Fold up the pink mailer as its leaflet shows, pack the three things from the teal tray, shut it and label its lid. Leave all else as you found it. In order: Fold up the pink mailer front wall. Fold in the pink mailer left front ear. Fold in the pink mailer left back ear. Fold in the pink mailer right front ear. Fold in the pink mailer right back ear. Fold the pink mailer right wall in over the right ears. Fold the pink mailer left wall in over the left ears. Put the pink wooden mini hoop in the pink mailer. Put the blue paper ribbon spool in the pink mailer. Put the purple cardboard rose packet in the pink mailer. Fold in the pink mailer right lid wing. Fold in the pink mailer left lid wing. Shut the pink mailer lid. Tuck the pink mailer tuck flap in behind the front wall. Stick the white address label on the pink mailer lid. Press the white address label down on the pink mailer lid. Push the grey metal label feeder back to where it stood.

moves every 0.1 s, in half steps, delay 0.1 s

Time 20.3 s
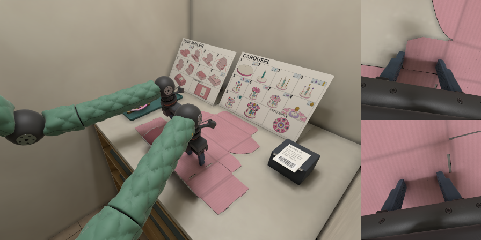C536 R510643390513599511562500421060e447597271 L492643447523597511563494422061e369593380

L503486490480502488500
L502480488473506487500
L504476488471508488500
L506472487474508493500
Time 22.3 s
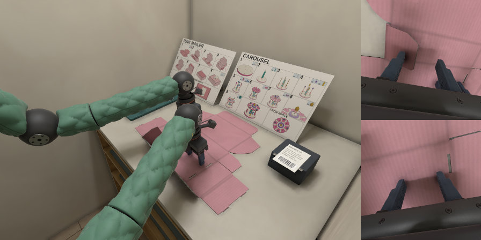C536 R510643390514598511562500421060e446597271 L510636424517598494560485421060e386589375

L506528489503500501500
L502516495
hold
hold
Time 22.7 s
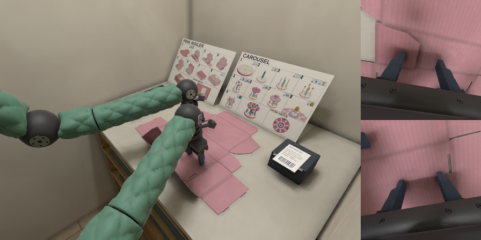C536 R510643390514598511562500421060e446597271 L511640422516599496560487421060e386590374

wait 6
L497496499
L491470510
L479444523
L468436539503500501500
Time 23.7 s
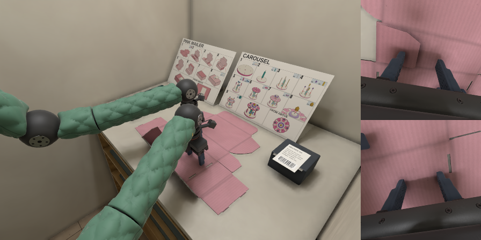C536 R510643390514599511562500421060e446597271 L510637424516599496560487421060e385589376

R498516494 L456454541506500504500
R500484478e509502486 L436484519515498505500
R503448454 L423516479520498503500
R507426426504500499500 L432536439518498501500
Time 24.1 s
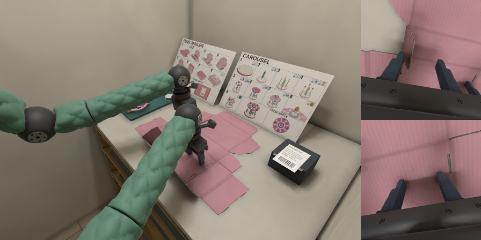C536 R510642388514599510562500421060e447599267 L499631430514599503561494421060e373593377

R507430405 L455544415513498501500
R508444396501500497500 L479546426
R510450395501500497500 L491548452
R500462397 L499544481
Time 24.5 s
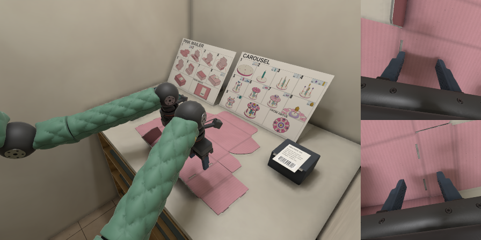C536 R512628369515598512562500421060e446603250 L491640416514598511562500421060e364600368

R487472398 L500536496
R466486399496500501500 L500524500
R451506403495500504500
R458542428494500507500
